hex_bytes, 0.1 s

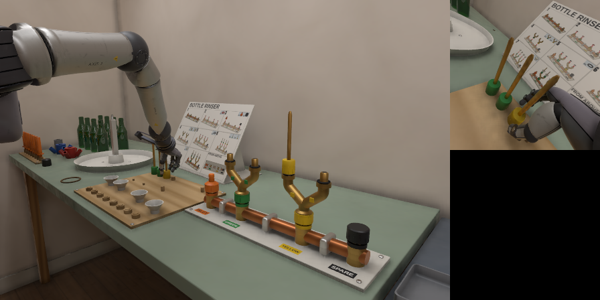R -214 289 1054, -27 95 16, 50 0 86, 37, tips 13 14 104, 20 64 105, 5 64 106, -8 34 55. Base. Camera 318, 0 20 98, 100 1 0

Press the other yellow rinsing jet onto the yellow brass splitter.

8008008008008008009998098388008017D58018007C17FF800800800800800800
